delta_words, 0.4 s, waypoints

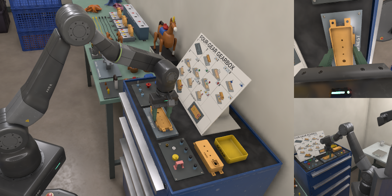R 106 734 803, 0 100 0, -95 0 -31, 53. Base. Camera 771, 4 62 78, 100 -6 0

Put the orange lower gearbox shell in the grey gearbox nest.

R near 1 tipaway 0 open 11 B500500500
